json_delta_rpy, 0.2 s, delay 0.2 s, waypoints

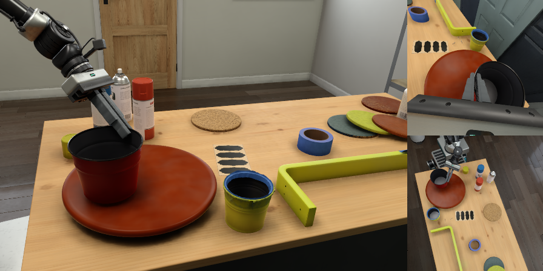R 399 -210 167, 43 -57 -70, -69 -71 16, 6. Camera 195 -1002 574, 41 79 -46, 89 -45 4

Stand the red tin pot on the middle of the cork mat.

{"arm": {"position": {"x": 58.1, "y": 48.2, "z": 44.3}, "rotation": {"roll": 0.1, "pitch": 0.2, "yaw": 5.9}, "grip": 0.00}}
